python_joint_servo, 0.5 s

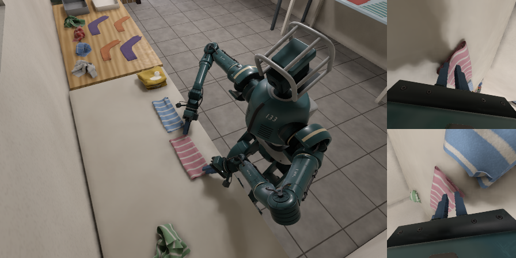R joints 88 92 -114 136 -113 26 -85, 371 -242 891, 51 50 -70, -49 -49 -72, 16. L joints 103 31 -129 135 18 -49 5, 379 16 890, 52 -50 -69, 49 -49 72, 16. Torso joints 368. Base. Camera 693 488 1879, -29 -57 -77, -90 44 1
right.servo_j([1.529, 1.610, -1.985, 2.372, -1.976, 0.459, -1.490])
right.gripper.move(0.016)
left.servo_j([1.789, 0.533, -2.249, 2.360, 0.307, -0.862, 0.092])
left.gripper.move(0.016)
torso.move(0.368)
base.move(0.000, 0.000, 0.000)

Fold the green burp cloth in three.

right.servo_j([1.539, 1.688, -1.943, 2.399, -1.835, 0.507, -1.623])
left.servo_j([1.842, 0.578, -2.261, 2.423, 0.342, -0.862, 0.074])
